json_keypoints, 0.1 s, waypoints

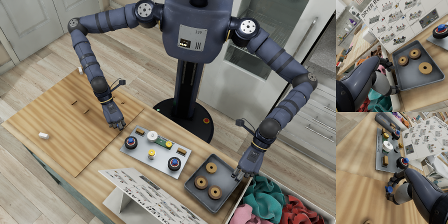R 463 -259 28, 0 0 -100, 67 75 0, 22, tips 15 28 125, 24 64 126, 6 66 125, -10 40 66, -21 39 59. L 598 309 119, 0 0 -100, -95 33 0, 52, tips 15 -13 125, 24 -80 125, 6 -80 125, -10 -40 66, -21 -39 59. Base. Camera 1061 75 1075, -57 -9 -82, -23 97 5
{"right": {"points": [462.7, -259.2, 147.5, 448.8, -274.7, 27.5, 476.8, -243.4, 27.5], "thumb": [15.2, 28.1, 124.7], "index": [24.1, 64.2, 125.9], "middle": [5.9, 66.0, 125.5], "ring": [-10.0, 40.3, 65.7], "little": [-21.4, 38.6, 59.1]}, "left": {"points": [598.2, 308.9, 239.0, 564.1, 320.6, 119.0, 632.3, 297.0, 119.0], "thumb": [15.0, -13.3, 124.5], "index": [24.2, -80.5, 125.4], "middle": [6.5, -80.3, 125.3], "ring": [-10.0, -40.2, 65.9], "little": [-21.2, -38.8, 59.5]}, "base": [0.0, 0.0, 0.000]}

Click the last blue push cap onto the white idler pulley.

{"right": {"points": [462.3, -259.0, 144.1, 455.6, -266.4, 24.1, 469.3, -251.2, 24.1], "thumb": [15.3, 33.1, 124.7], "index": [24.1, 56.0, 125.9], "middle": [5.9, 59.3, 125.5], "ring": [-10.0, 40.3, 64.9], "little": [-20.4, 38.7, 58.7]}, "left": {"points": [598.2, 309.0, 239.4, 564.2, 320.7, 119.3, 632.3, 297.1, 119.4], "thumb": [15.0, -12.9, 124.6], "middle": [6.5, -80.2, 125.2], "ring": [-10.1, -40.9, 65.8], "little": [-21.5, -39.5, 58.6]}, "base": [0.0, -0.1, 0.000]}
